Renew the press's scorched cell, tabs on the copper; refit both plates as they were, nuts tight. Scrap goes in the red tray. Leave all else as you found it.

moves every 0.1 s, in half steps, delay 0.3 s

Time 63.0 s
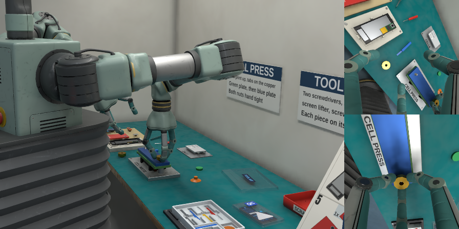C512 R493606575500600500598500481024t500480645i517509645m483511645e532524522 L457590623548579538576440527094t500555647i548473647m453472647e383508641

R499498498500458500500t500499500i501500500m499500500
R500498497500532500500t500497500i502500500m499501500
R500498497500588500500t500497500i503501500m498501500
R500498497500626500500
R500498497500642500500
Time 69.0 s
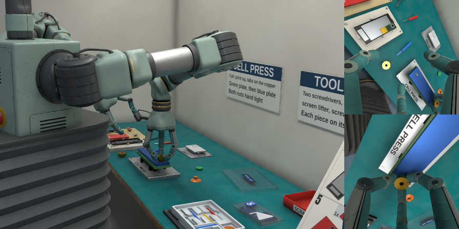C512 R493606575500600500584500554024t500481646i518509647m483511646e531519523 L457590623548579538576440527094t500555647i548473647m453472647e383508641

R500498497500636500500t500496500i504503499m496502499
R499498498500644500500t500497500i503503500m496501500
R499498498500648500500
R499498498500648500500
R499498498500650500500t500499500i500501500
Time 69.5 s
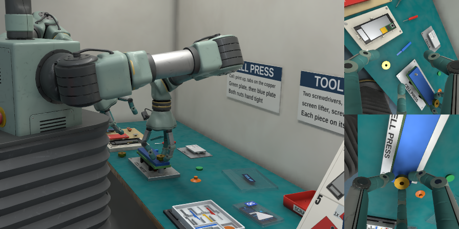C512 R493606575500600500600500506033t500475646i522511646m479513646e532522522 L457590623548579538576440527094t500555647i548473647m453472647e383508641

R499498498500648500500
R499498498500648500500
R499498498500648500500
R500498497500650500500
R500498497500650500500
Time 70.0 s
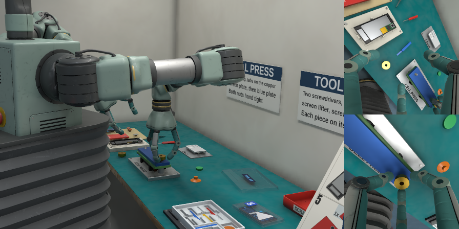C512 R493606575500600500556500417037t500474646i523513647m477513646e533528520 L457590623548579538576440527094t500555647i548473647m453472647e383508641

R500498497500650500500
R499498498500648500500
R499498498500648500500
R497498497500648500500
R497498497500648500500
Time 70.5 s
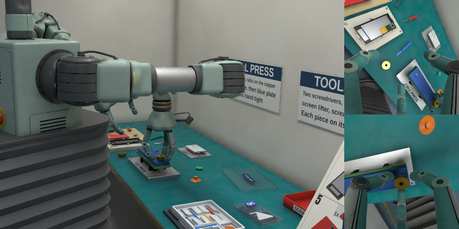C512 R493606575500600500458500409037t500474646i523513646m477513646e534536519 L457590623548579538576440527094t500555647i548473647m453472647e383508641

R499498498500648500500e495552497
R499498498500648500500
R499498498500650500500t500507500i493496500m507496500
R499498498500650500500t500503500i499499500m501499500
R499498498500624500500t500504499i494496498m506497498
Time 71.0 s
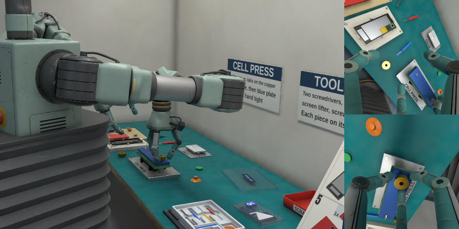C512 R493606575500600500401500490037t500474646i523513646m477513646e534545518 L457590623548579538576440527094t500555647i548473647m453472647e383508641

R499498498500580500500t500504500i496497500m504498500
Rt500503501i496498501m503498501
Rt500499500i500501500m499500500
Rt500503498i495498497m504497497
Rt500507496i490495494m509494494
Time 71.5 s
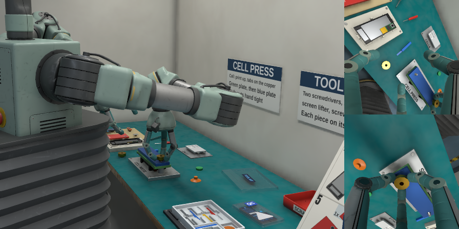C512 R493606575500600500426500567026t500479646i518510646m482511646e532554517 L457590623548579538576440527094t500555647i548473647m453472647e383508641

R499498498500492500500t500509496i489495494m511493494
R499496498500454500500i490495495m510494495
R499496498500408500500
R499496498500374500500
R499496498500358500500
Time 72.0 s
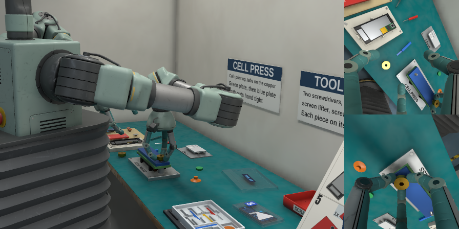C512 R493606575500600500426500568024t500479646i517509645m483510645e532554517 L457590623548579538576440527094t500555647i548473647m453472647e383508641

R499496498500352500500t500507497m510496496
R499496498500350500500
R499496498500350500500
R499496498500350500500
R499496498500350500500
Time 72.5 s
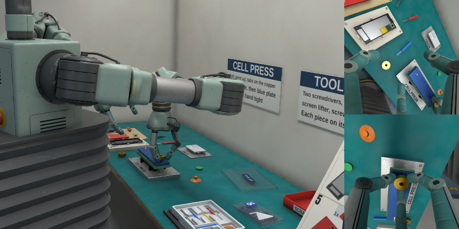C512 R493606575500600500401500487024t500479645i517510645m482509645e533547518 L457590623548579538576440527094t500555647i548473647m453472647e383508641

R499496498500350500500
R499496498500350500500
R499496498500350500500i492493496m511496496
R499496498500350500500
R499496498500348500500
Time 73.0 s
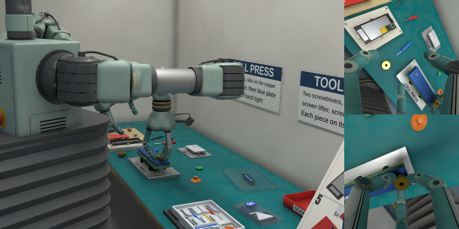C512 R493606575500600500461500408024t500479645i517510645m482509645e534537519 L457590623548579538576440527094t500555647i548473647m453472647e383508641

R499496498500348500500
R499496498500350500500
R499496498501350502500
R499496498501350502500
R500496497500350500500
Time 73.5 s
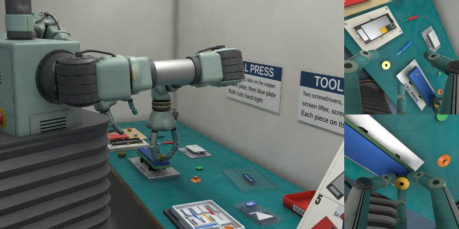C512 R493606575500600500561500420024t500479645i517509645m483510646e533529521 L457590623548579538576440527094t500555647i548473647m453472647e383508641

R499496498500350500500
R499496498500348500500
R499496498500358500500t500505498i493496497m508497497
R499496498500400500500t500502499i498499499m503499499
R499498498500458500500t500499500i501500500m499500500
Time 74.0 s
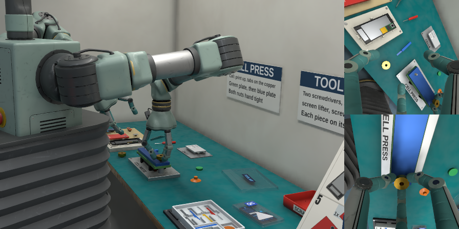C512 R493606575500600500599500512024t500479645i517509645m483510646e532522522 L457590623548579538576440527094t500555647i548473647m453472647e383508641

R499498498500528500500t500498500i502501500m498501500
R499498498500582500500t500497500i503501500m498502500
R500498497500618500500
R500498497500632500500t500499500
R499498496500636500500t500499500i502501500m498501500
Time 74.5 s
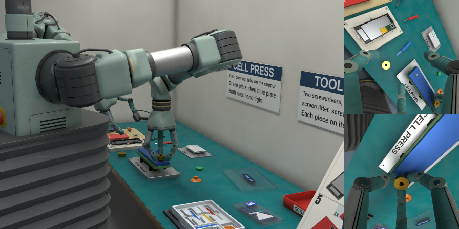C512 R493606575500600500586500550028t500477646i519510646m481511646e531519523 L457590623548579538576440527094t500555647i548473647m453472647e383508641

R497498497500638500500i502502500m498501500
R497498497500638500500t500498501i502502501
R499498498502638499500m498501501
R500498497500638500500
R500498497500638500500
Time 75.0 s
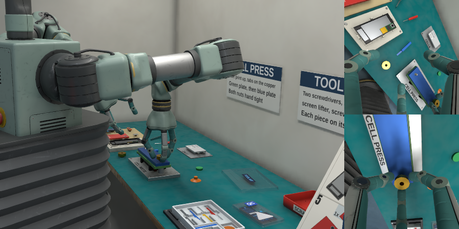C512 R493606575500600499593500463034t500475646i522512646m479512646e532524522 L457590623548579538576440527094t500555647i548473647m453472647e383508641

R499498498500638500500
R499498498500638500500
R499498498500638500500
R500498497500638500500
R500498497499638498500
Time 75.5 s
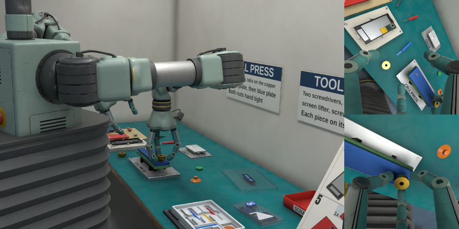C512 R493606575500600500523500403037t500474647i523513647m477513647e533531520 L457590623548579538576440527094t500555647i548473647m453472647e383508641

R499498498499638498500
R499498498500638500500
R497498497500638500500
R497498497500638500500e496550495
R499498498500638500500t500504500i496498500m504497500
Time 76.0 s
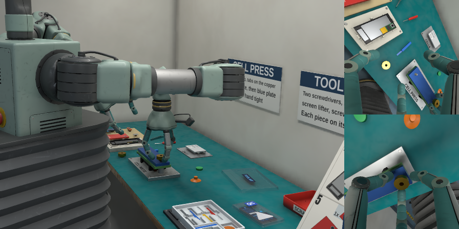C512 R493606575500600500433500425037t500474647i523513647m477513647e534538519 L457590623548579538576440527094t500555647i548473647m453472647e383508641

R499498498500638500500t500509500i492496500m507496500
R499498498500632500500t500504499i495497498m506497498
R499498498500596500500t500502500i497499500m503498500
Rt500503499i498499499m502498499
Rt500507498i493497498m506495498
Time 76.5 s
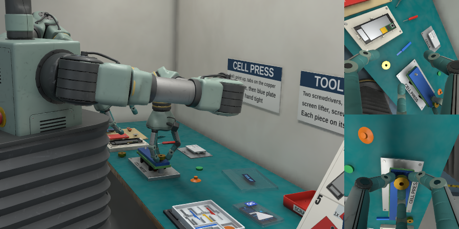C512 R493606575500600500401500512027t500479647i519511647m481511647e533547518 L457590623548579538576440527094t500555647i548473647m453472647e383508641

Rt500510496i488494495m511492495
R499498498500502500500t500508497i490496496m509494496
hold
Rm508494496
R499496498500476500500
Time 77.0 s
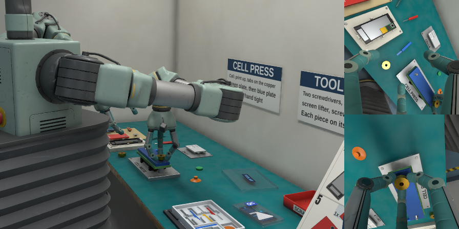C512 R493606575500600500410500543024t500480646i517509646m483510647e533551517 L457590623548579538576440527094t500555647i548473647m453472647e383508641

R499496498500432500500
R499496498500390500500
R499496498502364499500
R499496498502354499500
R499496498500352500500
R499496498500352500500
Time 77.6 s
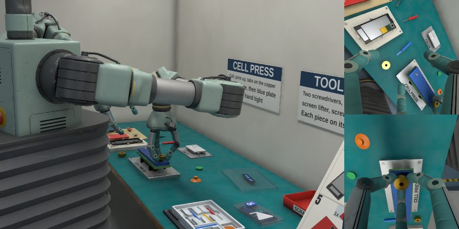C512 R493606575500600500400500506024t500480647i517510646m482510647e533548518 L457590623548579538576440527094t500555647i548473647m453472647e383508641

R499496498500352500500
R499496498500350500500
R497496497500350500500
R497496497500350500500
R497496497500350500500i492495496m510495495
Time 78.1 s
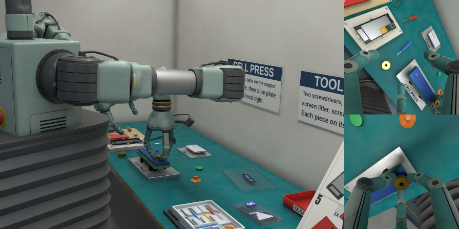C512 R493606575500600500443500418024t500480647i517510646m482510647e534539519 L457590623548579538576440527094t500555647i548473647m453472647e383508641

R497496497500350500500
R497494497500352500500t500509496i491494495m511494494
R497494497500352500500t500510496i489494495m512493494
R499496498500352500500t500511495i488494494m512492494
R499496498500350500500
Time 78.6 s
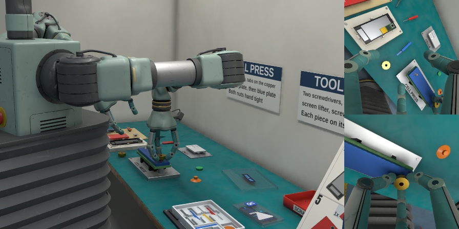C512 R493606575500600500542500409024t500480647i517509646m483510647e533530520 L457590623548579538576440527094t500555647i548473647m453472647e383508641

R499496498500350500500i488495494
R499496498500350500500t500510496
R500496497500350500500
R500496497500352500500
R500496497500352500500
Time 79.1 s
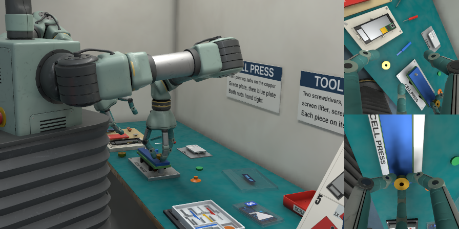C512 R493605575500600500599500490023t500480646i517509646m483510646e532523522 L457590623548579538576440527094t500555647i548473647m453472647e383508641

R499498498500350500500
R499498498500350500500
R499492498500376500500
R499478498500420500500
R499470498
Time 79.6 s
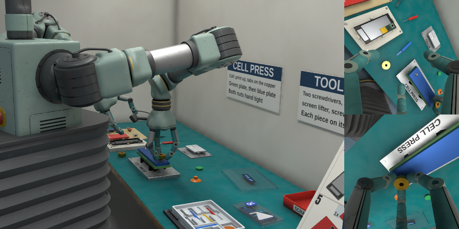C512 R493605575500600500559500580023t500480646i517509646m483510647e530517523 L457590623548579538576440527094t500555647i548473647m453472647e383508641

R499466498t500508496i490496496m510492494
R499472498t500507497i492497497m508493496
hold
R500490497
Ri492496497m510494495
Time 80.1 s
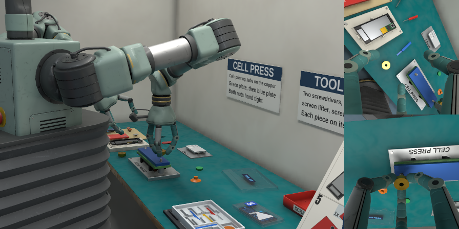C512 R493601575500600500518500598024t500480646i517510646m482510647e529512523 L457590623548579538576440527094t500555647i548473647m453472647e383508641

Rt500509496i491495496m512493494
Ri490494495m513492493
Rt500510496i489494495
hold
hold
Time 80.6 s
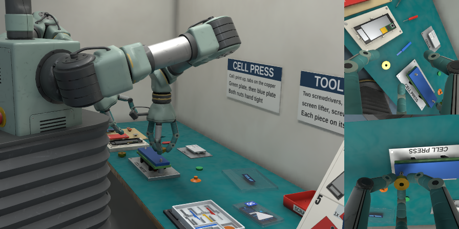C512 R493600575500600500518500598024t500480646i517510646m482510647e529510523 L457590623548579538576440527094t500555647i548473647m453472647e383508641

R497500497
hold
hold
hold
hold
R510498481500506500500 L508500485495500504500
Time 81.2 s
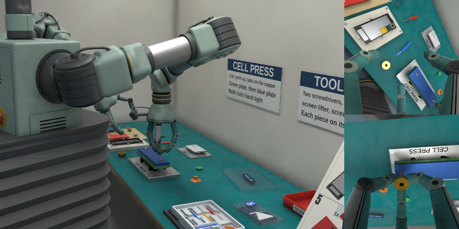C512 R493600575500600500518500598023t500480646i517509646m483510646e529511523 L457590623548579538576440527094t500555647i548473647m453472647e383508641

R523498462500512500500 L521506472491500511500
R542496432500522500500 L538512452484500521500
R557498410500530500500 L553518436478500529500e594488472
R567504393500538500500 L564522421473500536500
R570516388500542500500t500507497i492497497m509494496 L569524415470500539500
R563542399500544500500 L571524411468500540500
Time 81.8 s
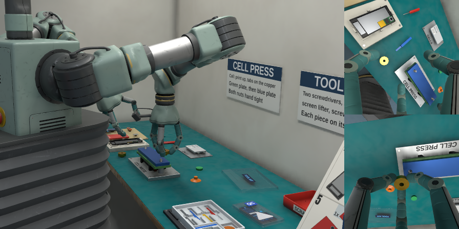C512 R497600569500600500525500597023t500480646i517509646m483510646e531511518 L460591619543584534580447530094t500555647i548473647m453472647e388507640

R551570415500542500500 L569524412467500539500
R531584444499536498500 L568524416469500537500
R515580469499528498500 L562524421469500534500
R505564488499518498500 L549518434475500529500
R499546496t500505498i494497497m507495496 L537512450481500521500
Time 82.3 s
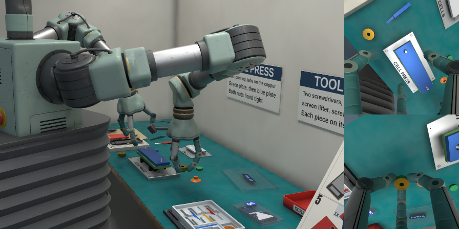C512 R510608549500600500552500585024t500480646i517510646m482510647e539515495 L474597602518597515590478538094t500555647i548473647m453472647e411507632

R497526500t500502499i498499499m502498499 L519506470489500512500
Rt500499500i501500500m499500500 L507502484494500505500
Rt500498500i502501500m498501500
Rt500497500i503502500m497502500
Rt500496500i504503500m496502500
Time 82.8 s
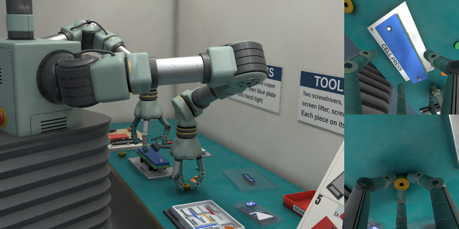C512 R511619546500600500560500580025t500480646i517510646m481510647e541524494 L483601591501600501592499539094t500555647i548473647m453472647e426514624

Rt500494500i505503500m494504500
Rt500496500m494504500
Ri504502500
Rt500499500m496502500
hold
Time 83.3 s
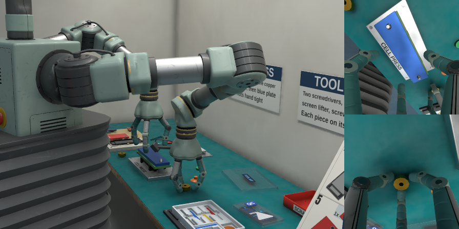C512 R511620546500600500560500580036t500474646i522513646m477513646e541525494 L483601590501600500592500539094t500555647i548473647m453472647e426514624

Rm499501500
Rt500501500i500499500
Rt500504499i495497499m506497499
Rt500508497i490494496m510494496
Rt500499500i500500501m502499500
Rt500496501
hold
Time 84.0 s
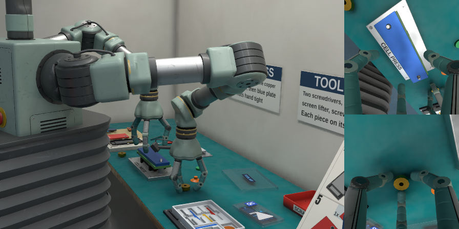C512 R511620546500600500560500580040t500473646i524514646m474515646e541525494 L483601590501600500592499539094t500555647i548473647m453472647e426514624

Ri503502501m498501501
R496498501 L496498501
Ri503502500
Ri503502500
Ri504502500 L496498501
hold
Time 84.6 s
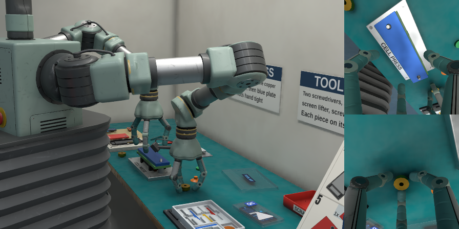C512 R511620546500600500560500580038t500472646i522513646m476514646e541525494 L483601590501600500592499539094t500555647i548473647m453472647e426514624

Ri502501501
hold
R497486500 L497506500
R497466500 L498522501500502500500
R497440500506504495500t500491500i508504500m492505500 L498538501
R496418498515510487500t500482500i514508499m485509500 L497548503
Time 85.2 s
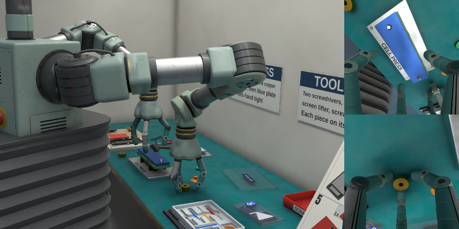C512 R511620547500600500560500580040t500472646i525515646m476514646e541525494 L482601591501600500592499539094t500555647i548473647m453472647e426514624

R495402497524518479500t500478500i517510499m481511500 L496552501
R495392497529522475500i513508500 L497548500
R500394500533524474500 L496536498t500491500i493504500m507504500
R508402506533522474500 L497520500t500488500i490506500m510506500
R519422513530520477500 Lt500488500i490506500m510506500
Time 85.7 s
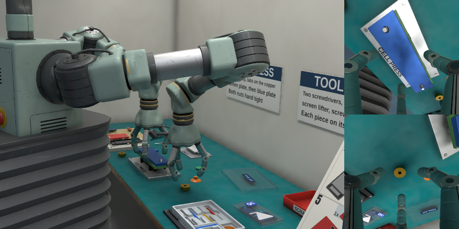C512 R511606547507599508565489575076t500453647i540523646m461522647e540518489 L482609591500600500592500539094t500555647i548473647m453472647e427519624

R524450516524516482500 Lt500502500i490506500m510506500
R523474515517510489500 Lt500498499i498501499m502501499
R515488508 Lt500492499i494504499m505504499
Lt500485497i491506497m509506497
Lt500485497i489508497m511508497
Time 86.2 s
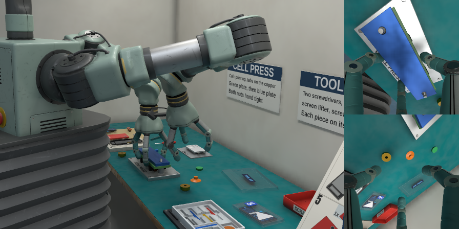C512 R515590549525593526571464561086t500449646i544526647m456525646e539510482 L482613591501600500592499539073t500548647i537478647m464478647e428523624

Lt500484497i488510497m512510497
hold
Lt500485498i491511498m509510498
Li492511498m508510498
R496498501505516503500 L497492500
R496498501513546512500 L497484500i493511497m506511497
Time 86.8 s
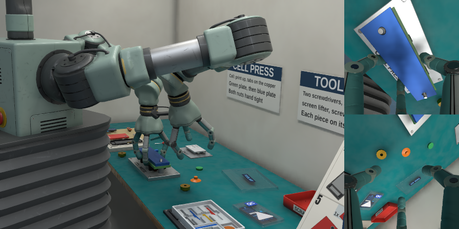C512 R517590550527592528571461559086t500449646i544526647m456525646e539510480 L482613591501600500592499539066t500546646i533479646m468479646e428523624

R497498500517556517500 L498474501
R497498500513544512500 L499462498500502497500
L499458498i494511497
L496456498
L497462500i495512498m505510498
hold
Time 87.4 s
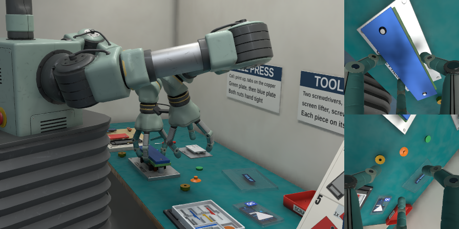C512 R516590550527592528585464538086t500449646i545526647m456525646e540513480 L483611591500600500592500538066t500547647i533480646m468480646e428521624

hold
Li488507497m511507497
hold
hold
L496480498i492509497m509510497
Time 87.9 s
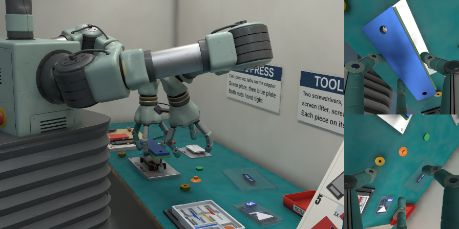C512 R516590550527592528587464534086t500449646i545526647m456525646e540513480 L482605591501600500593499538067t500547647i534481646m468480646e427517624

R496496501 L496464501
R487500516497500503500 L492442512m507511497
R475506535494500508500 L486430530
R459516563489500512500 L474438562i494510497m507512497
R445524589485500516500 L463456592
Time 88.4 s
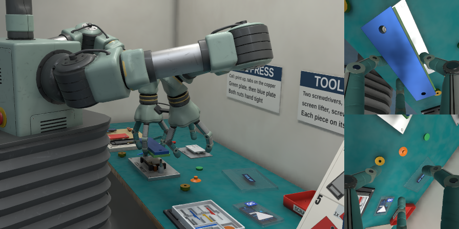C512 R516590550527592528587464534086t500449646i545526647m456525646e540513480 L482603591501600500593499538063t500546647i530479646m470478646e426516624

R435528608481500518500 L454476615502498499500
R428530616478500521500 L452486625
R425532619478500521500 L451492628i495511498e427498538
R424532617478500521500 L450494627e434502533
R426530613481500521500 L452494625e438504529
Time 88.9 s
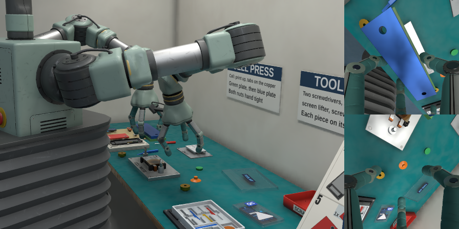C512 R509593562520596520589474537086t500449646i545526647m456525646e538514499 L478594604501600500592499538063t500546647i529479646m470479646e416510630

R432528605481500521500 L453494621
R445522586486500517500 L459494609i495511497m506512497
R458516562489500512500 L464494594
R475508535 L473496570501500502500
L481494548
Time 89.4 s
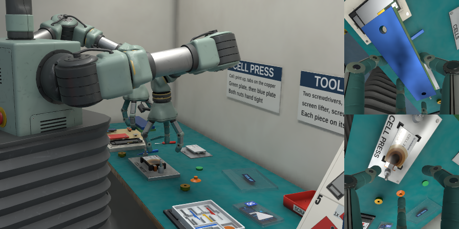C512 R494600586506600505592493539086t500449646i545526647m456525646e529520527 L469593630502600501592498538063t500546647i530480646m470479646e401510637

L488494526
Li496510498m505512497
R500498497
hold
hold
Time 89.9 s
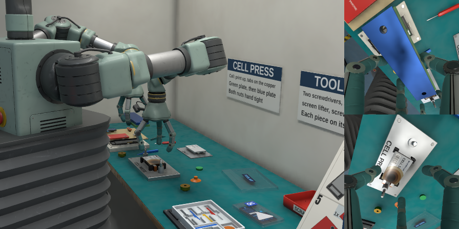C512 R489603594500600500592500539086t500449646i545526647m456525646e523523536 L463593645501600500592499539063t500546647i530480646m470480646e395511639

hold
Li497511498
R502498496 L502494493
R503498495
hold
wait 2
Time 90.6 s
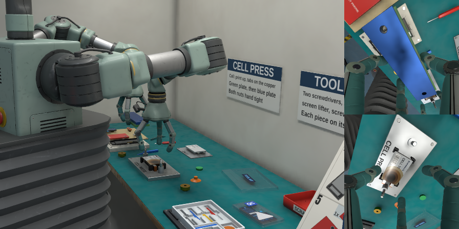C512 R489603594500600500592500539086t500449646i545526647m456525646e523523536 L463593645501600501592499539064t500547647i530481646m470480646e395511639

Li498510499m504512498
hold
R497502497 L500494497499500498500
R497516497 L500494497497500497500
R499530496498500501500 L499494498496500495500
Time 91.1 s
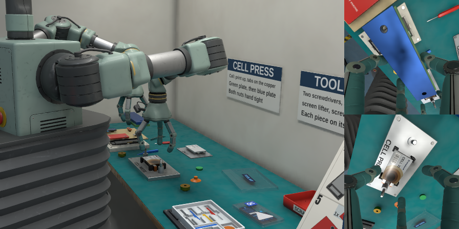C512 R489603594500600500592500539086t500449646i545526647m456525646e524523536 L463593645501600501592499539064t500547647i531481646m470480646e396511639

R499544496 L499496498
R499548496 L499496498496500498500
R497546497 L500496497500500500500
R499538496t500507500i494497500m506497500 L499494496
R500522497t500512500i490494500m511494500 L499494496504500502500
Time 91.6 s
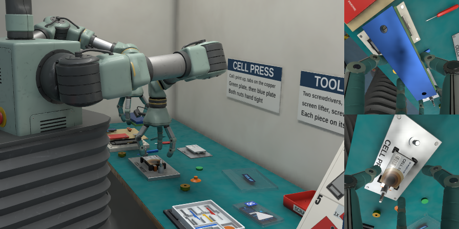C512 R489608594500600499592500539086t500449646i545526647m456525646e523526536 L463593645503600499592498539064t500547647i531481646m470480646e395511640

R500510497t500512500i490494500
Rt500512500i490494500m510494500
Rt500498500i489494500m499500500
Rt500502499i498498499m501498499
Rt500506499i496495498m505496499
